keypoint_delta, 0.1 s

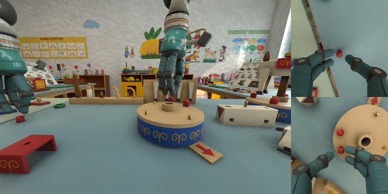R 77 40 294, 0 100 0, -63 0 -78, 22, tips 0 -20 145, 12 19 146, -12 19 147. L -348 86 271, 0 100 0, 96 1 -28, 23, tips 0 21 145, 12 -19 146, -12 -19 147. Base. Head 6 12. Camera 128, 0 21 98, 100 0 0

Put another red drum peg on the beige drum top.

R500514499496500496502500503t500502500i500498500m500498500 L500500500504500499495500501t500500500i500500500m500500500 B500500500
